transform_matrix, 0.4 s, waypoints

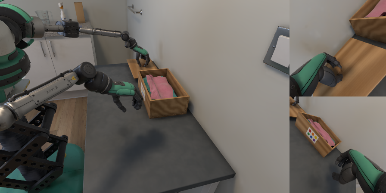R 523 -236 918, 20 -1 -98, 95 24 20, 28, tips 15 26 125, 21 68 125, 4 68 125, -12 69 122, -28 70 110. L 710 320 830, 4 1 -100, -97 25 -3, 15, tips 15 -32 123, 24 -62 125, 6 -63 125, -10 -43 56, -22 -41 51. Base. Camera 452 -741 1312, 21 80 -56, 97 -24 2
right matrix: -0.234 0.951 0.204 0.523 0.971 0.241 -0.006 -0.236 -0.055 0.196 -0.979 0.918; gripper: 0.028; thumb: 0.015 0.026 0.125; index: 0.021 0.068 0.125; middle: 0.004 0.068 0.125; ring: -0.012 0.069 0.122; little: -0.028 0.070 0.110
left matrix: -0.254 -0.966 0.038 0.710 -0.967 0.254 0.008 0.320 -0.018 -0.034 -0.999 0.830; gripper: 0.015; thumb: 0.015 -0.032 0.123; index: 0.024 -0.062 0.125; middle: 0.006 -0.063 0.125; ring: -0.010 -0.043 0.056; little: -0.022 -0.041 0.051
base: 0.000 0.000 0.000

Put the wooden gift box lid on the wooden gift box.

right matrix: -0.234 0.950 0.204 0.523 0.971 0.241 -0.006 -0.236 -0.055 0.197 -0.979 0.918; gripper: 0.027
left matrix: -0.254 -0.966 0.039 0.709 -0.967 0.255 0.009 0.314 -0.018 -0.035 -0.999 0.943; gripper: 0.000; thumb: 0.016 -0.045 0.119; index: 0.023 -0.055 0.123; middle: 0.006 -0.056 0.122; little: -0.021 -0.040 0.052
